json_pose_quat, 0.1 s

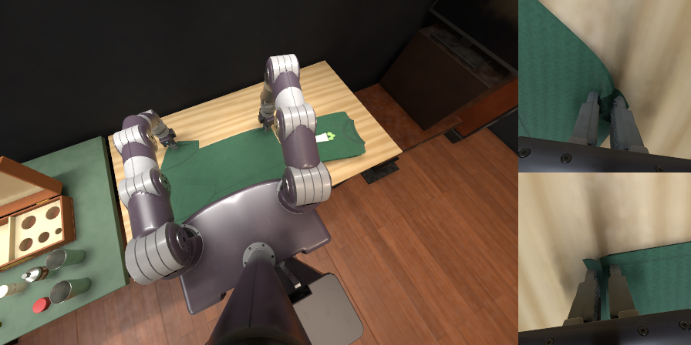R 502 -309 14, 1 0 -100, -100 0 -1, 16. L 612 194 15, 1 0 -100, 100 0 1, 19. Base. Camera -7 -24 837, 32 -15 -94, -42 -91 0
{"right": {"position": [0.502, -0.309, 0.014], "rotation": [0.001, -0.706, 0.708, -0.003], "gripper": 0.016}, "left": {"position": [0.612, 0.194, 0.015], "rotation": [0.005, 0.708, 0.706, 0.005], "gripper": 0.019}, "base": [0.000, 0.000, 0.000]}

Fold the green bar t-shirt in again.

{"right": {"position": [0.499, -0.309, 0.011], "rotation": [0.001, -0.706, 0.708, -0.002], "gripper": 0.012}, "left": {"position": [0.608, 0.194, 0.012], "rotation": [0.000, 0.708, 0.706, 0.003], "gripper": 0.015}}
